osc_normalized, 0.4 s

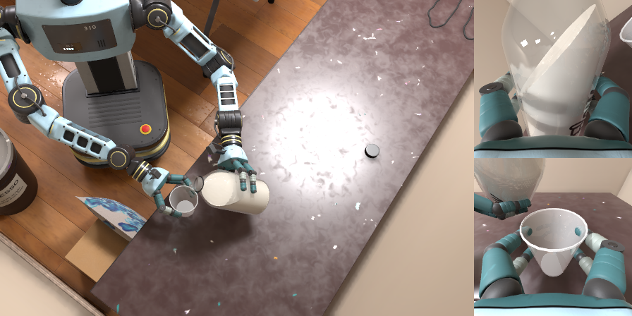R 662 244 58, 65 72 -25, 74 -67 0, 62, tips 19 -38 131, 19 40 131, -19 37 131, -19 -36 131. L 676 385 124, 100 -10 0, -6 -63 -78, 94, tips 18 57 130, 19 -53 132, -19 -53 132, -19 57 131. Camera 1103 247 1434, -37 11 -92, 17 98 5

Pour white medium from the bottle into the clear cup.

[0.000, 0.000, 0.000, 0.000, 0.000, 0.000, 0.14, 0.000, -0.028, 0.006, 0.000, 0.048, 0.006, 0.000, 0.049, 0.006, 0.000, -0.049, 0.006, 0.003, -0.010, -0.038, 0.260, -0.019, 0.006, -0.42, 0.000, 0.000, 0.000, 0.000, 0.000, 0.000, 0.000, 0.000, 0.000, 0.000, 0.000, 0.000]
